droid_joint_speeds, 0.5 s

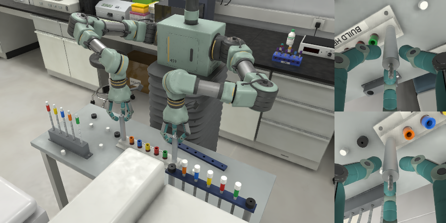R joints 109 24 -110 106 -102 88 -157, 465 -81 153, 0 0 -100, 88 48 0, 28, tips 0 -22 147, 19 11 147, -19 11 147. L joints 89 39 -83 110 -129 119 122, 468 174 153, 0 0 -100, -3 100 0, 28, tips 0 22 147, 19 -11 146, -19 -11 146. Torso joints 336. Base. Camera 1181 557 831, -71 -42 -57, -51 86 1

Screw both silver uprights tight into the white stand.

[0.00, 0.00, 0.00, 0.00, 0.00, 0.00, 0.00, 0.87, 0.000, 0.009, 0.001, -0.008, -0.005, 0.001, 0.007, -0.003, 0.000, 0.00, 0.00, 0.00, 0.00, 0.00, 0.00, 0.00, 0.87, 0.000, -0.010, 0.000, -0.007, 0.006, 0.000, 0.008, 0.006, 0.000, 0.000, 0.000, 0.000, 0.000]
